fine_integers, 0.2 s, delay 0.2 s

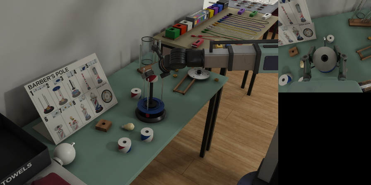R 286 -713 234, -16 -74 -65, -98 21 0, 55. Base. Camera 1225 -81 893, -67 -49 -56, -59 80 0
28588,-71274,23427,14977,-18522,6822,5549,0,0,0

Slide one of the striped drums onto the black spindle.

28588,-71320,15690,14983,-18535,6813,4746,-16,-5,0
